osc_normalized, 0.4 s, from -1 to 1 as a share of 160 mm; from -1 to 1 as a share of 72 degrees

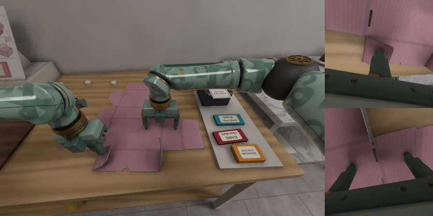R 540 -56 815, 1 0 -100, -16 -99 0, 103. L 449 143 844, -2 -19 -98, -15 -97 19, 0. Base. Head -8 44. Camera 225 -19 1219, 71 -10 -69, -14 -99 -1

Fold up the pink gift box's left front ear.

[0.000, 0.000, 0.000, 0.000, 0.000, 0.000, -0.90, -0.174, 0.166, 0.234, 0.106, -0.033, 0.007, 0.99, 0.000, 0.000, 0.000, 0.000, 0.000]
